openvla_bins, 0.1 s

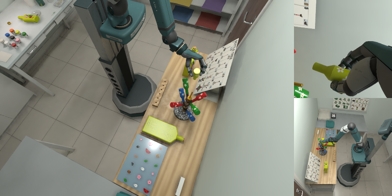R 262 -130 834, 18 95 26, 98 -14 -15, 27, tips 16 26 124, 21 68 125, 4 67 125. Base. Camera 1163, -6 -40 -91

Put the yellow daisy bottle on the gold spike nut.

127 143 127 114 124 129 34 128 128 128 128 128 128 128 128 128 128 128 128
